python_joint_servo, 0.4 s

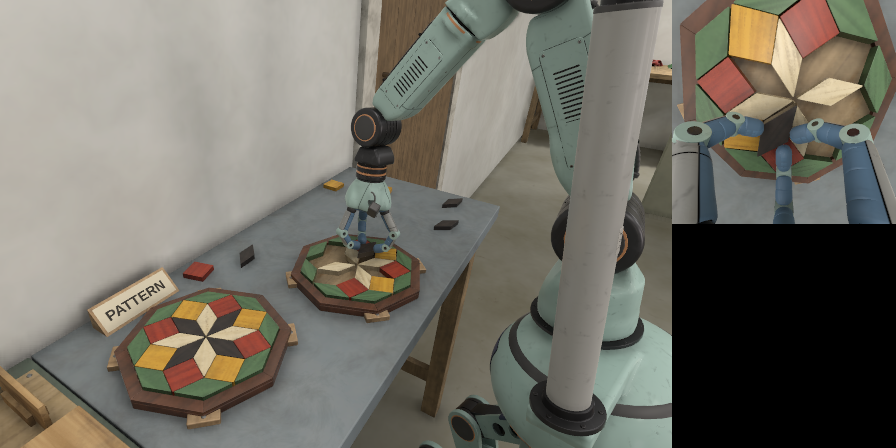R joints -13 11 124 10 39 -13, 336 121 42, -7 14 -99, 95 31 -3, 26, tips 0 -32 133, 14 8 132, -13 7 131. Torso joints 216. Base. Camera -164 699 525, 62 -61 -49, -69 -72 3
arm.servo_j([-0.229, 0.185, 2.156, 0.181, 0.679, -0.228])
arm.gripper.move(0.026)
arm.move_thumb(0.000, -0.032, 0.133)
arm.move_index(0.014, 0.008, 0.132)
arm.move_middle(-0.013, 0.007, 0.131)
torso.move(0.216)
base.move(0.000, 0.000, 0.000)

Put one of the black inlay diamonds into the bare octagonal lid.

arm.servo_j([-0.221, 0.208, 2.151, 0.176, 0.675, -0.232])
arm.gripper.move(0.011)
arm.move_thumb(0.000, -0.028, 0.131)
arm.move_index(0.011, 0.004, 0.130)
arm.move_middle(-0.011, 0.005, 0.130)
